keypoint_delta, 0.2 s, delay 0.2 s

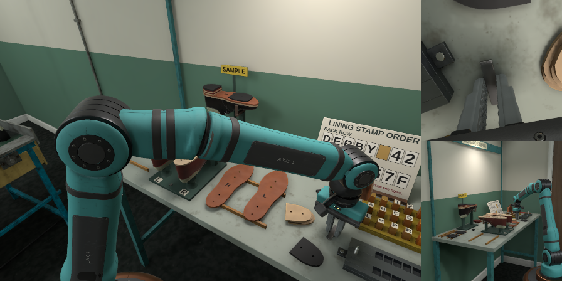R 305 597 451, 0 100 0, -69 0 72, 13. Camera 611, -4 52 85, 100 7 0

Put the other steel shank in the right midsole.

R496480504497499503503499497
